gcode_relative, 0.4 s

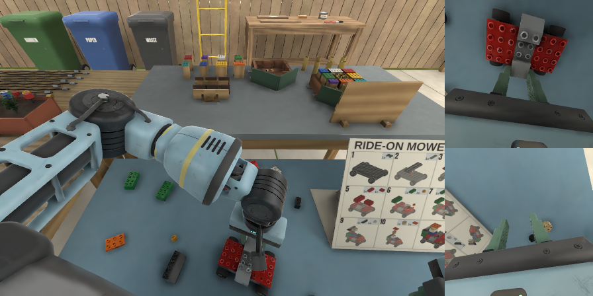R 359 -281 862, 0 -1 -100, -100 3 0, 41. L 406 23 797, 0 0 -100, 4 100 0, 31. Base. Head 20 43. Camera 199 28 1297, 69 25 -68, 34 -94 0

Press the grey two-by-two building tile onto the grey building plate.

T2 G91 G1 X-2.0 Y-0.1 Z-3.5 A0.0 B0.0 C0.0 S0.0
